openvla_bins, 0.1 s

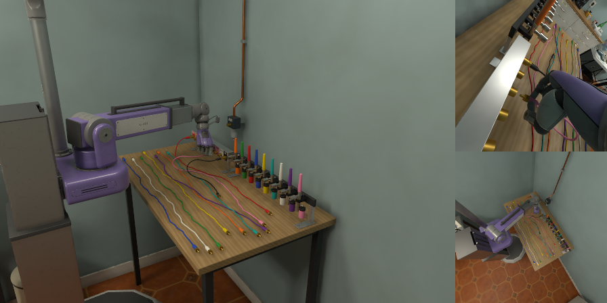R -103 23 1791, -11 84 53, 30 54 -79, 0, tips 17 38 104, 19 57 103, 7 33 70, -8 28 65, -17 31 56. Base. Camera 742, 0 -93 -36

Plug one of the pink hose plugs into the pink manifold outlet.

129 128 129 127 129 129 0 128 128 128 128 128 128 128 128 128 128 128 128 128 128 128 128 128 128
